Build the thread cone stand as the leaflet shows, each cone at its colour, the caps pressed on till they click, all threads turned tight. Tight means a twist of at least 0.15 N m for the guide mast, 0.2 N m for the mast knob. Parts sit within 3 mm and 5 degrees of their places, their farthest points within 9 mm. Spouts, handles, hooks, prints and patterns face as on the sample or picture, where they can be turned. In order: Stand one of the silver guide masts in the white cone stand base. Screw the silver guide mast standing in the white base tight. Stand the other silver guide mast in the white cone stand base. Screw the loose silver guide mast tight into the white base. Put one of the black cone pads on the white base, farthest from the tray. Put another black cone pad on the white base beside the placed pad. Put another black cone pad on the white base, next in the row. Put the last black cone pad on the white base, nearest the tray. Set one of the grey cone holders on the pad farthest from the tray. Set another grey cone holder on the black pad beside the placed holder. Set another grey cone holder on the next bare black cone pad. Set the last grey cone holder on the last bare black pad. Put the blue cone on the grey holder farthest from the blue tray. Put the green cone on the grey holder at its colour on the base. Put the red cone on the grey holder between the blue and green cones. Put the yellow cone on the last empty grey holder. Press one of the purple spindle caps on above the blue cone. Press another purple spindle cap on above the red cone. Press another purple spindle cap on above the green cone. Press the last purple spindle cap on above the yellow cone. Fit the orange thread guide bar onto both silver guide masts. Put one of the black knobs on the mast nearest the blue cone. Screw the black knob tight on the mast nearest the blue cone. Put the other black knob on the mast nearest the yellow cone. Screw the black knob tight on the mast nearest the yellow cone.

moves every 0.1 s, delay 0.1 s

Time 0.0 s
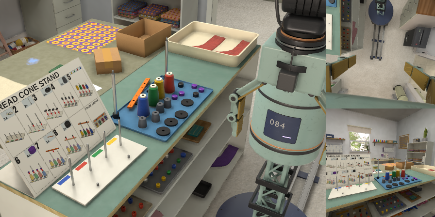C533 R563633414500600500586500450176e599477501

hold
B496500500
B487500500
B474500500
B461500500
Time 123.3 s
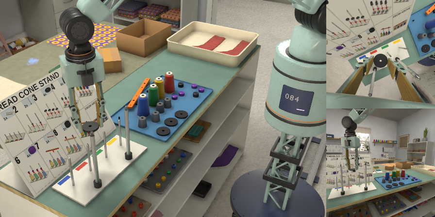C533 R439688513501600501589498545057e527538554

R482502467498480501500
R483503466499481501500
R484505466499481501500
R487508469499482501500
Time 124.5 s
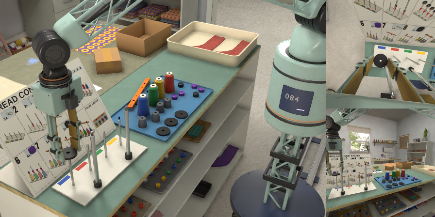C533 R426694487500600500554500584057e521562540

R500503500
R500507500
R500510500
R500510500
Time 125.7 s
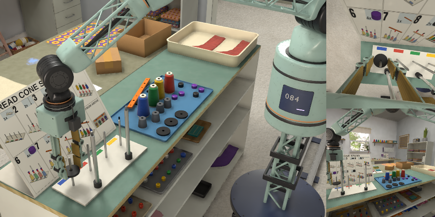C533 R426714487501600500554500584057e517574537

R500523500
R500517500
R500509500
R500504500
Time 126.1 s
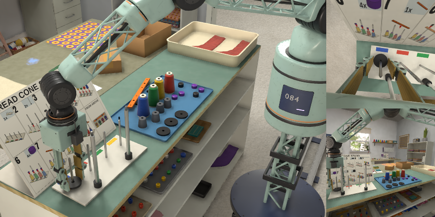C533 R426725487500600500554500584057e515581536

R500502500
hold
hold
hold
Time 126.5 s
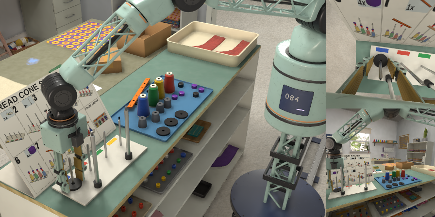C533 R426727487500600500554500584057e515581536

R500500500500500500510
hold
hold
hold
hold
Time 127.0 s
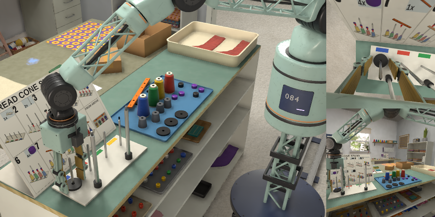C533 R426727487500600500554500584068e515582536

hold
R500489500
R500477500
R500462500
R501455501
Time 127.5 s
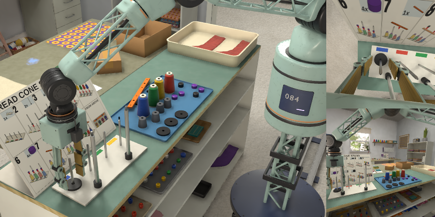C533 R426721487499600500554501584067e516578537

R501449503501501499500
R502445507501504499500
R506451517500509499500
R511460528500515499500
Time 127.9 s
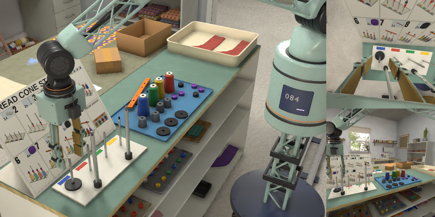C533 R427699489499600500557501582067e520564539

R513473535500518499500
R514484536501519498500
R516492536501520498500
R517496535501520498500
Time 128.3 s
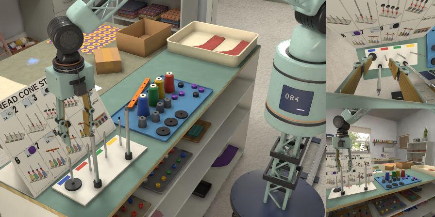C533 R432689503499600499576501564067e524547548

R518499536501520499500
R517502535501520499500
R519504534501519499500
R520504534501519498500
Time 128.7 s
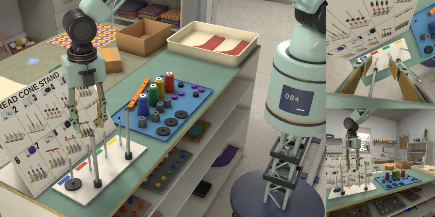C533 R440689517499600499592502539067e528536556

R521505533501519498500
R522504532501520499500
R523504532501520499500
R523504531501519499500
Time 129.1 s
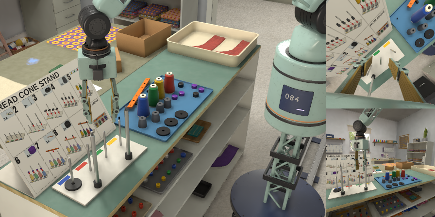C533 R448691530499600499599501516067e531528563

R524505531501519498500
R525505530501519498500
R526504529501519499500
R526504528501519499500
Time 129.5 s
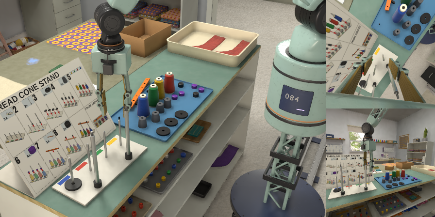C533 R459693544499600499599501484067e534521570

R528504528501520499500
R528506528501520499500
R529506525501519499500
R530507525501519498500
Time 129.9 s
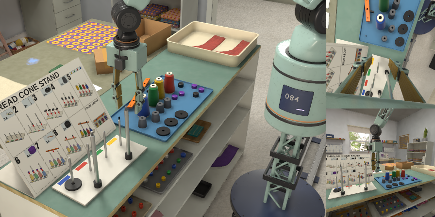C533 R471695556498600499590501456067e537515576

R530507525500519498500
R531507524500519499500
R531509523501519499500
R531512522501520498500
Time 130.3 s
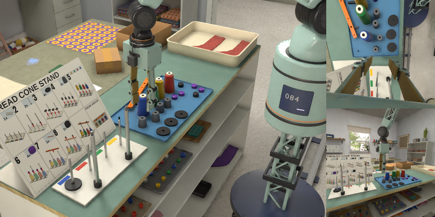C533 R482698565499600499576500435067e540511581

R532514521501520498500
R533515520501519499500
R534519519501519499500
R533524519500519499500
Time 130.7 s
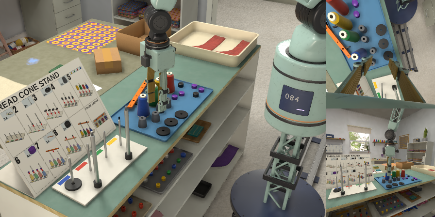C533 R495703574499600500555500416067e540510585

R529529516500516499500
R523531512500512499500
R514528507501508499500
R507522504501504499500
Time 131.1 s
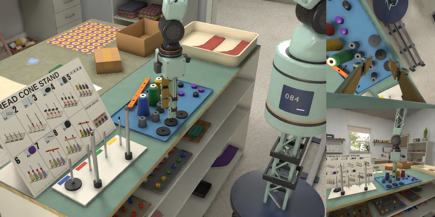C533 R507715580499600499533500406067e534515587

R502513501
R501507500
hold
hold
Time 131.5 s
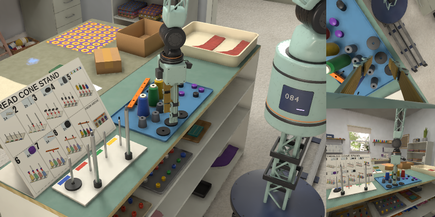C533 R509722581500600500530500405067e530521586

R499500500
hold
hold
hold
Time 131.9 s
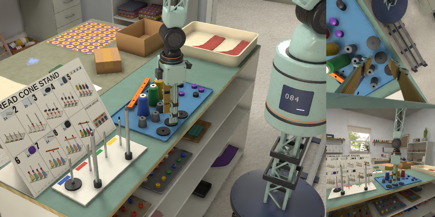C533 R509722581500600500530500405067e530521586

R500500500500500500496
hold
hold
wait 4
R500506500
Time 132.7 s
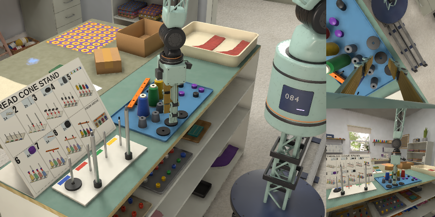C533 R509722581500600500530500405063e530521586

R500513500
R500515500
R500513500
R501508500
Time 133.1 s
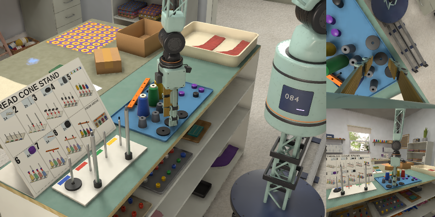C533 R509726581500600500530500405063e527524585

R500505500
R500502500
R500501500
hold
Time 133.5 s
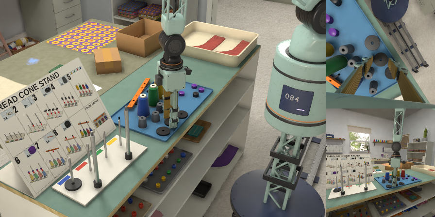C533 R509728581500600500530500405063e525527585

hold
R500500500500500500490
R500500500
hold
hold
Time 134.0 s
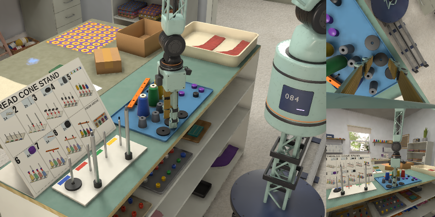C533 R509728581500600500530500405062e525527585

hold
hold
R500500500500500500494
hold
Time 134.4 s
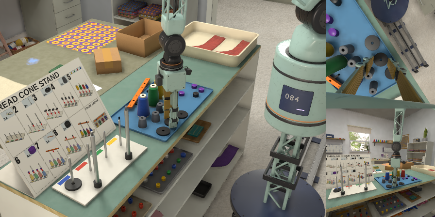C533 R509728581500600500530500405057e525527585

hold
R499489499
R498478498500498500500
R495464494500495500500
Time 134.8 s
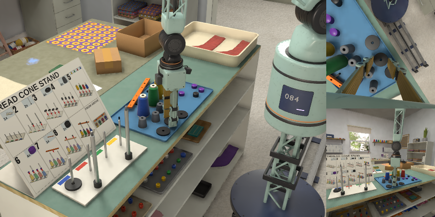C533 R509726581500600500530500405057e526526585

R489459489500491499500
R483458483500486499500
R479463479500482499500
R476471478500480500500
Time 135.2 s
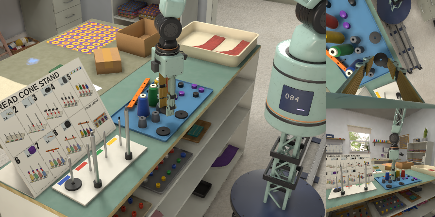C533 R504709576500600500545500411057e537513585

R475477478500480500500
R474482478499480500500
R474485479499480500500
R475487480499480501500
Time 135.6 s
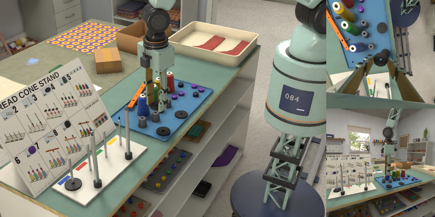C533 R493700567501600501569500428057e542509581

R475489479499480501500
R475490479500480501500
R474492480500481501500
R474492480499481501500
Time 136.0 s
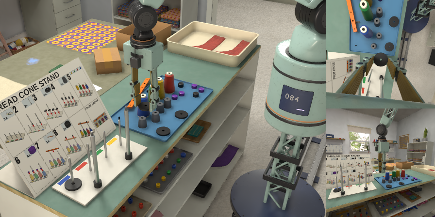C533 R483695558501600501587500451057e542510577

R474493480499480501500
R475495480499480501500
R475496480499481501500
R475496480499481501500
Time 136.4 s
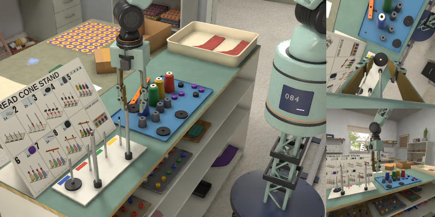C533 R472692550501600501598499478057e540513574

R475495479499480501500
R476497478499480501500
R477497477499481501500
R477497477499481502500
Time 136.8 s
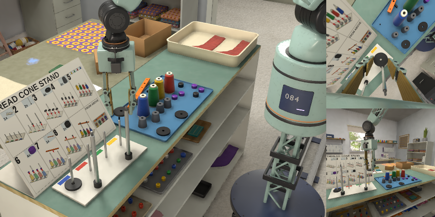C533 R462690541501600500600499507057e536518569

R478497477499481502500
R478497476499480501500
R479497475500480501500
R480499474500480501500
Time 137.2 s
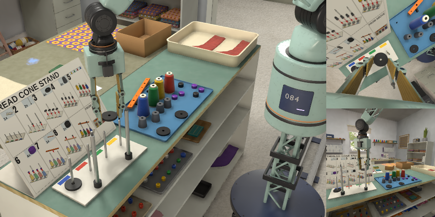C533 R453689531501600500594499535057e533524565

R482499473499481501500
R483500473499481501500
R484501472499481501500
R485501471499480501500
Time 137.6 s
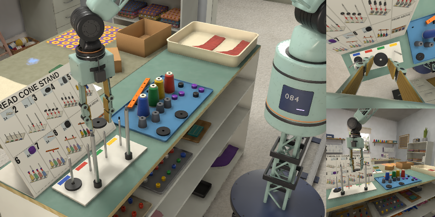C533 R445689520501600501580498560057e530531558

R487503472499481501500
R489505474499483501500
R492508477499485501500
R494509483499489501500
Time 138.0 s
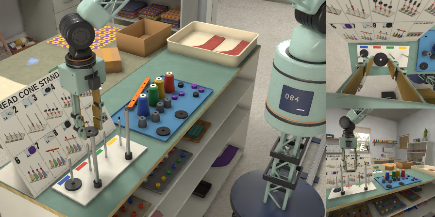C533 R441690510501600501563498577057e528539552

R497510490499494501500
R498507495498497501500
hold
R500501500
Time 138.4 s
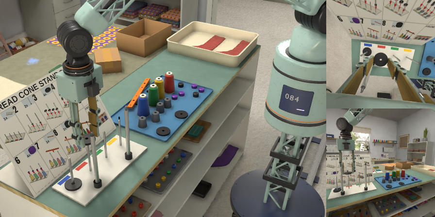C533 R439693504500600500554500584057e526543549

hold
hold
R500503500
R500507500
R500510500
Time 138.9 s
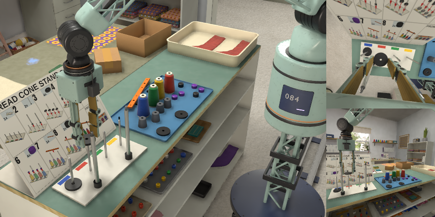C533 R439694504500600500554500584057e526543549

R500510500
R500511500
R500515500
R500522500
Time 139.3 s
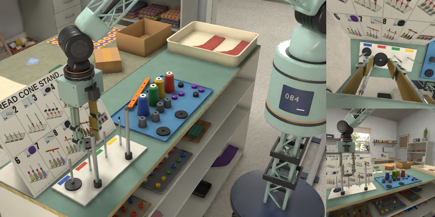C533 R439698504500600500554500584057e525546548

R500529500500500501500
R500537500
R500542500
R500539500
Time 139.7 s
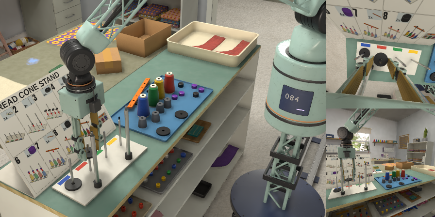C533 R439708505500600500554500584057e522553547

R500534500
R500523500
R500517500
R500509500500500500500
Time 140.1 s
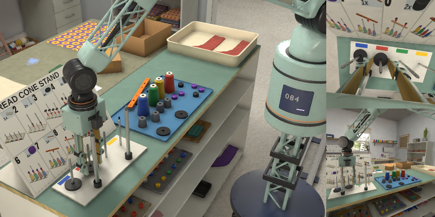C533 R439724504500600500554500584057e518562545

R500505500
hold
hold
hold
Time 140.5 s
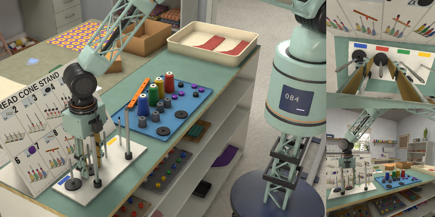C533 R439727504500600500554500584057e517564544

R500500500500500500510
hold
hold
hold
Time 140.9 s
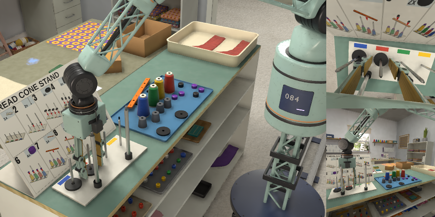C533 R439727504500600500554500584067e517564544

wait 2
R501490500
R501479500
R500464500
R500457500
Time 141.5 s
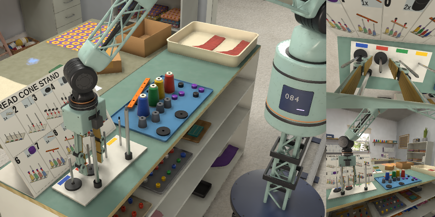C533 R439721505500600500554500584067e519561545

R500450502
R502448505
R506451515
R511458527
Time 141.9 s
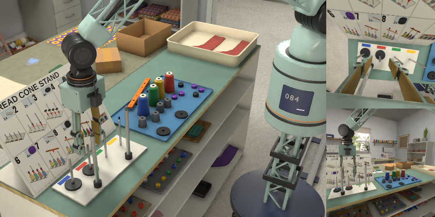C533 R440701506499600500554501584067e524547548

R516469538
R521481544
R527491546
R530497547
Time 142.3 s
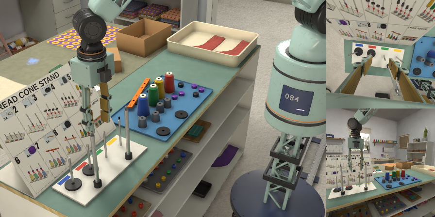C533 R447689522499600499554502584067e531531558

R533503545
R534506544
R537507541
R538507540
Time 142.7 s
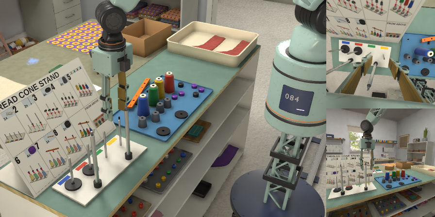C533 R459690538499600499554502584067e536520568

R539507539
R540508538
R541508537
R542508536
